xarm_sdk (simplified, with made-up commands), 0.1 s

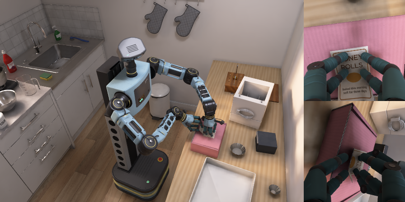R 477 69 118, 67 37 -64, 56 31 77, 20, tips 19 -18 131, 19 18 131, -19 18 131, -19 -19 131. L 555 66 96, 12 -1 -99, -9 -100 0, 22, tips 18 19 132, 19 -19 131, -19 -19 131, -19 19 131. Base. Camera 757 -1020 1306, -38 66 -65, 89 44 -7
right.set_servo_cartesian([477.2, 69.3, 117.7, 129.9, 0.0, 118.6])
right.set_gripper_position(155)
right.move_thumb(18.6, -18.3, 131.2)
right.move_index(18.6, 18.2, 131.2)
right.move_middle(-18.6, 18.0, 131.2)
right.move_ring(-18.6, -19.1, 131.4)
left.set_servo_cartesian([555.3, 65.7, 96.2, -179.9, -6.8, -5.2])
left.set_gripper_position(170)
left.move_thumb(18.3, 19.4, 131.6)
left.move_index(18.6, -19.1, 131.1)
left.move_middle(-18.6, -19.2, 131.2)
left.move_ring(-18.6, 19.0, 131.1)
base.move(0.0, 0.0, 0.0)

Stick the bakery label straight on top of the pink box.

right.set_servo_cartesian([468.7, 69.5, 120.6, 130.0, 0.0, 118.5])
right.set_gripper_position(158)
right.move_thumb(18.6, -18.1, 131.5)
right.move_index(18.6, 19.0, 130.9)
right.move_middle(-18.6, 18.2, 131.2)
right.move_ring(-18.6, -15.3, 130.4)
left.set_servo_cartesian([555.4, 66.4, 88.3, -179.8, -7.4, -5.2])
left.move_thumb(18.3, 19.6, 131.6)
left.move_index(18.6, -18.7, 131.2)
left.move_middle(-18.6, -17.7, 131.8)
left.move_ring(-18.6, 20.6, 132.3)
base.move(0.1, 0.0, 0.0)
